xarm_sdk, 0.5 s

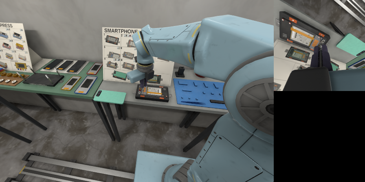R 382 212 99, 0 -2 -100, -65 76 -1, 7. Base. Head 8 46. Camera 20 196 427, 69 10 -72, 14 -99 0
arm.set_servo_cartesian([382.5, 212.4, 99.3, -179.5, -0.8, -139.3])
arm.set_gripper_position(82)
base.move(0.0, 0.0, 0.0)
head.move(8.1, 46.0)

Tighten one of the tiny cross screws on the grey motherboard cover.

arm.set_servo_cartesian([387.5, 210.4, 103.0, -179.9, -0.9, -92.5])
arm.set_gripper_position(6)
base.move(0.0, -0.1, 0.0)
